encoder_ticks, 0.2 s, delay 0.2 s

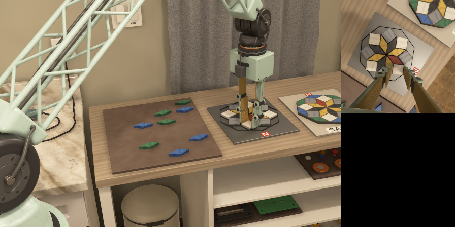R joints -15 53 86 0 41 11, 887 236 43, 0 0 -100, 7 -100 0, 43. Torso joints 151. Camera -43 -733 792, 47 74 -48, 83 -56 -6
1873,2656,3026,2049,2509,2175,43,151

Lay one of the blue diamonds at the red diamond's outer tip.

1871,2636,3036,2049,2519,2178,36,151
